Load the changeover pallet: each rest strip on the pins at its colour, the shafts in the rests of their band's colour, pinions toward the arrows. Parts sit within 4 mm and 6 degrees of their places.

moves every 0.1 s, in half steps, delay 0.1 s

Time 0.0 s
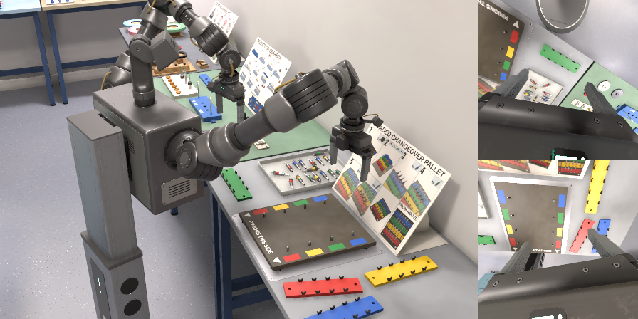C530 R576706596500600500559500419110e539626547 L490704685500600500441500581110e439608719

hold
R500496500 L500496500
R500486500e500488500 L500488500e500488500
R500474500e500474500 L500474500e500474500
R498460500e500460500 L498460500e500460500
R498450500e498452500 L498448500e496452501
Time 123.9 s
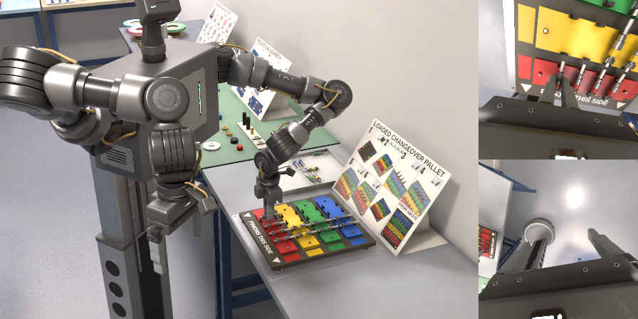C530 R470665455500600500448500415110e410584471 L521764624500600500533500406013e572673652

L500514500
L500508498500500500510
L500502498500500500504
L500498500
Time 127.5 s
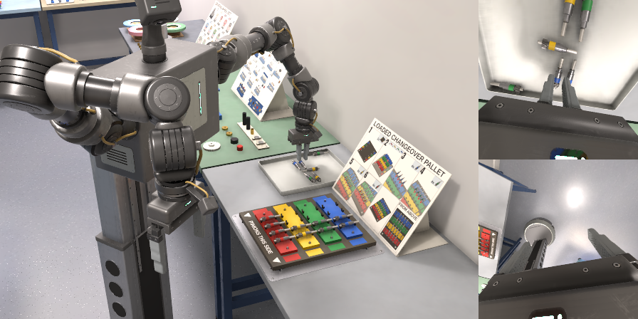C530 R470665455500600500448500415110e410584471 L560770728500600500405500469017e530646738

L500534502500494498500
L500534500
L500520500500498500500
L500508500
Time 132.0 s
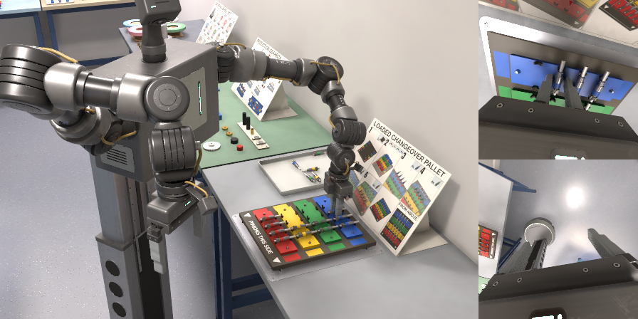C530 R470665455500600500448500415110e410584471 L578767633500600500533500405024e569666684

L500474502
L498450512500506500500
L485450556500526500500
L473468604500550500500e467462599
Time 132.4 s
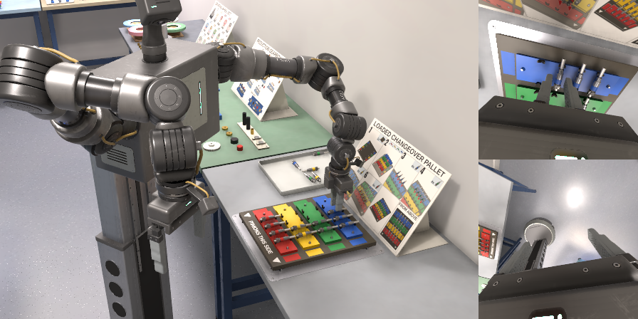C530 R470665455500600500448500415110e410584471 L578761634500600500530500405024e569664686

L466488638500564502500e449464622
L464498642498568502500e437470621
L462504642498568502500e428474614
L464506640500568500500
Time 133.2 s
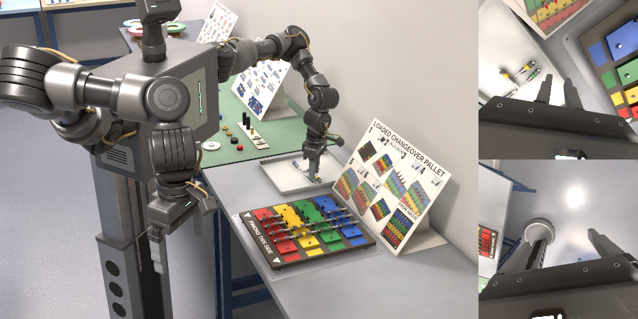C530 R470665455500600500448500415110e410584471 L564760685500600500447500415024e545652726

L464514640500568500500
L466516638500568500500
L468520629500564500500
Re500502500 L471524615500558500500e459486524
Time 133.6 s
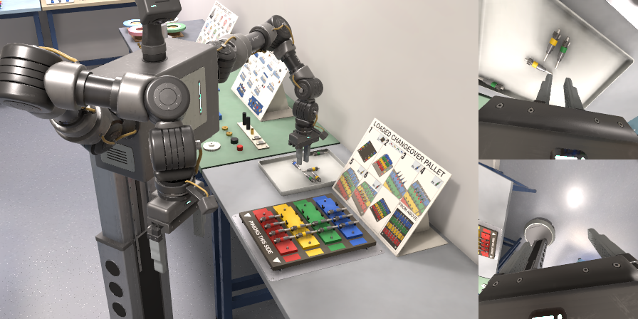C530 R470665456500600500448500415110e410584471 L557763712500600500416500446024e530645737

L480530577500538500500
L491534538500520500500
L497528510
L500516500
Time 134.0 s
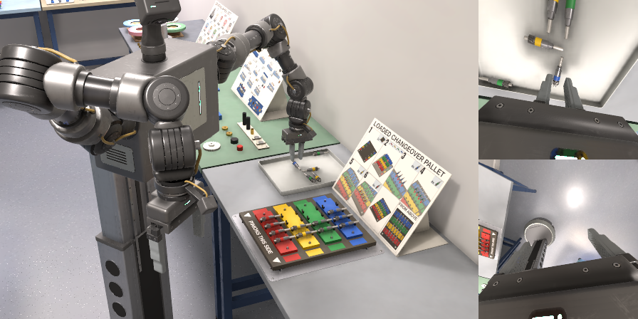C530 R470665456500600500448500415110e410584471 L554769726500600500406500467024e526644740

hold
L500500500
hold
hold
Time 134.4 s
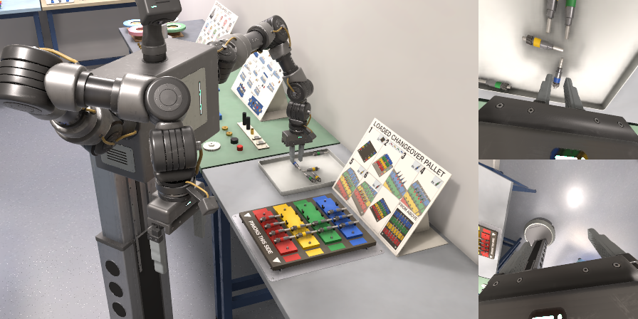C530 R470665455500600500448500415110e410584471 L554770726500600500406500467024e528645739

hold
L500518500500498500500
L500532502500496498500
L500532502500496498500
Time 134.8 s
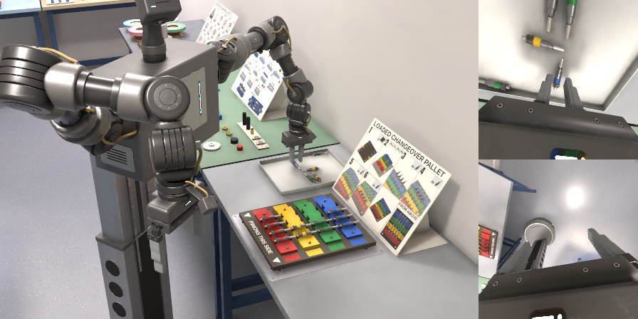C530 R470665456500600500448500415110e410584471 L554772726500600500406500466024e528646739

L500520502
hold
hold
hold
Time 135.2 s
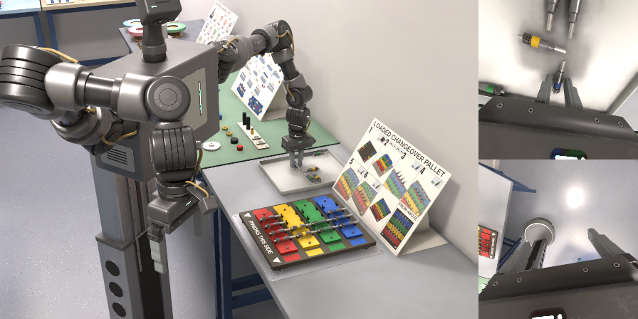C530 R470665456500600500448500415110e410584471 L554776726500600500406500465024e531648737

L500500500500500500483
L500500500
hold
hold
hold
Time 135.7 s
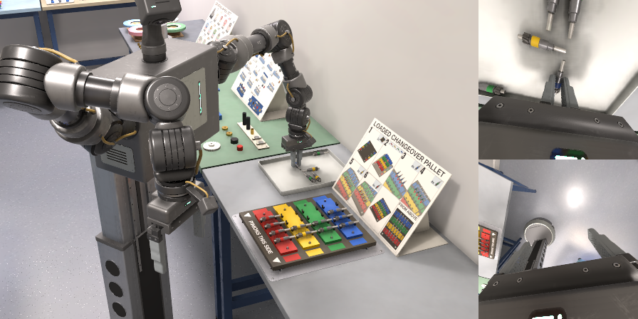C530 R470665456500600500448500415110e410584471 L554776726500600500406500465013e531648737

hold
L501470494500498500500
L504442481500490500500
L513428442500468500500
L523436396498446500500
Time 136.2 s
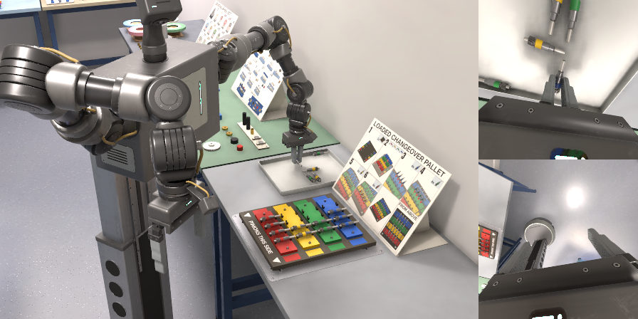C530 R471665456500600500448500415110e410584471 L555769724501600500408501461013e528646739

L533448365500430502500
L537458352500424502500
L539468352500424502500
L537474352500422500500
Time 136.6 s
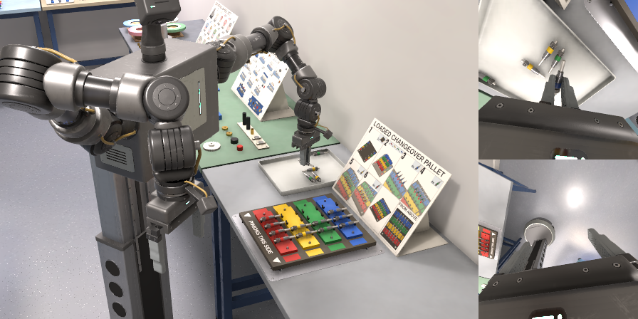C530 R470665455500600500448500415110e410584471 L560759699500600500435500424013e532646736

L535480352500422500500
L535486352500420500500
L535492350500420500500e596532389
L537500350500420500500e591530379
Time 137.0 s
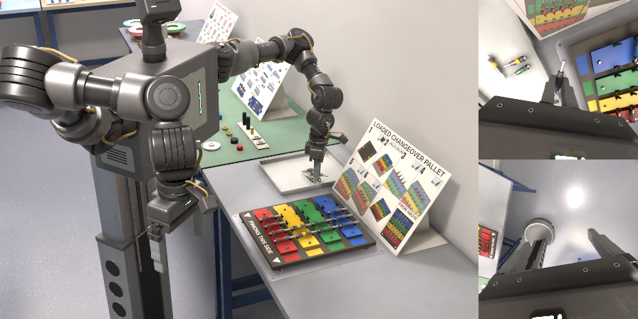C530 R470665456500600500448500415110e410584471 L568756671500600500481500402013e549653722

L534514358500426500500e579530379
L530528373500434500500
L520538419500456500500
L509542461500478498500
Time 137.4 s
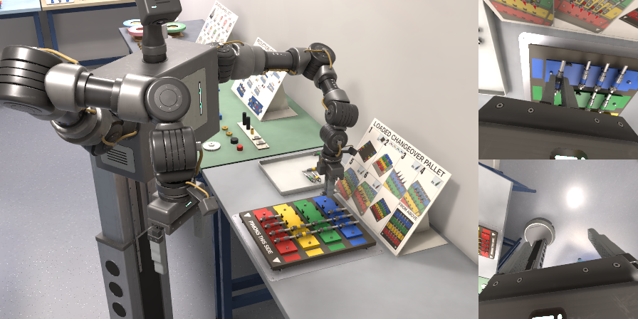C530 R471665455500600500448500415110e410585471 L574759644500600500527500404013e564659700

L501532494500492498500
L498516502
hold
hold
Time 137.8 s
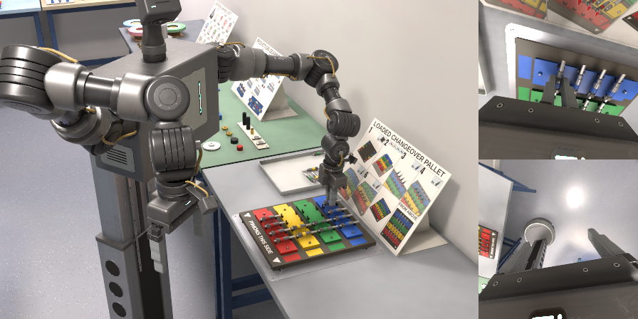C530 R470665456500600500448500415110e410584471 L575764642500600500533500406013e566664693

hold
L500508500
L498516502
L498516502
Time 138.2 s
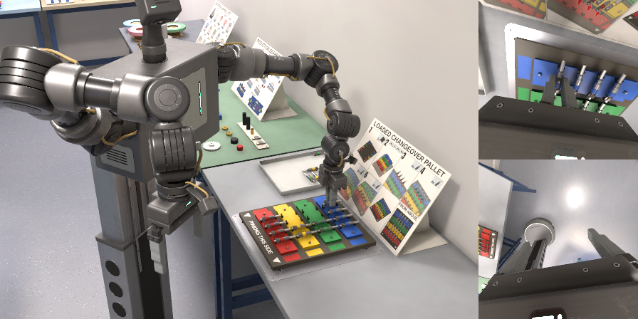C530 R470665455500600500448500415110e410584471 L575765642500600500533500406013e566664694

L500508500500500500511
hold
hold
hold
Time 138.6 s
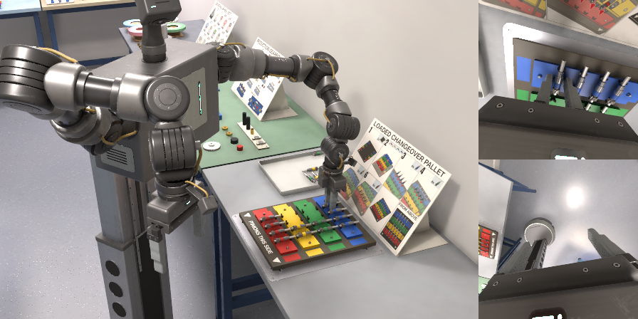C530 R470665456500600500448500415110e410584471 L574767642500600500533500406024e566665693

L500494500
L499472506
L499448520
L495450567
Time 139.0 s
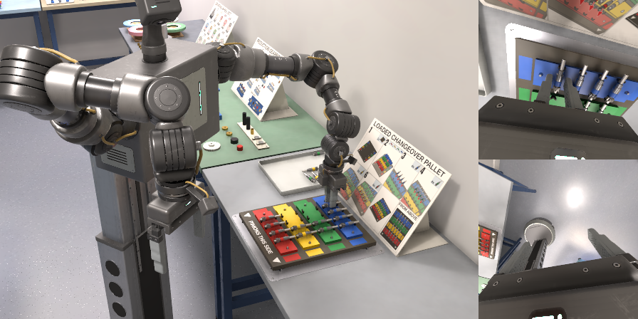C530 R470665455500600500448500415110e410585471 L574764643500600500533500406024e566664694

L491470616500502500500
L487492651
L486504657498502500500
L486510657498502502500
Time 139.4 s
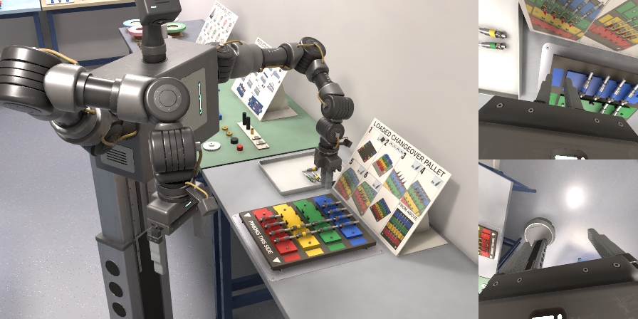C530 R470665455500600500448500415110e410585471 L573758664500600500532500405024e558658711

L488512655500504500500
L487514651
L487516651
L487522645500502500500
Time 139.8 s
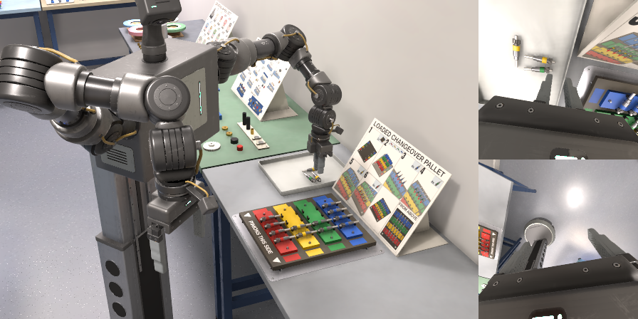C530 R470665455500600500448500415110e410585471 L570761694500600500530500405024e542652728

L489530631
L493540588
L498542543
L501530510
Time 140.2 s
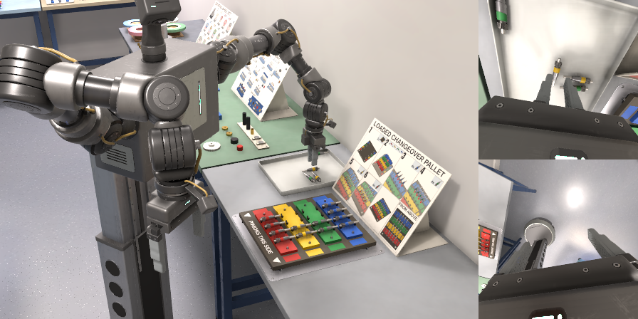C530 R470664456500600500448500415110e410585471 L568767716500600500529500404024e535648734

hold
hold
hold
hold
